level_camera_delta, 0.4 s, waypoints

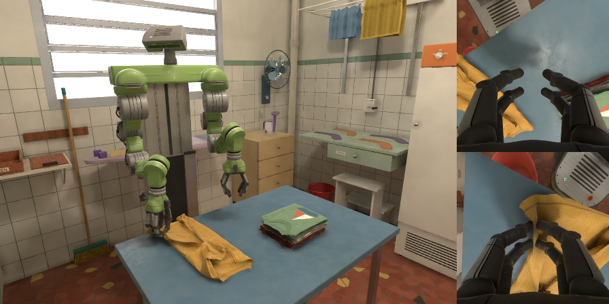R -278 565 953, -5 100 -7, 46 9 88, 0, tips 18 -4 147, 18 12 146, -18 10 146, -18 -6 147. L 14 478 1116, 0 100 0, 99 0 12, 30, tips 18 23 146, 18 -23 146, -18 -23 146, -18 23 146. Base. Camera 599, -1 26 97, 100 2 0

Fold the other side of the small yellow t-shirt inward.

R511483515489514508499t500530478i500458470m500458470r500542466 L500500500500500500499t500500500i500500500m500500500r500500500
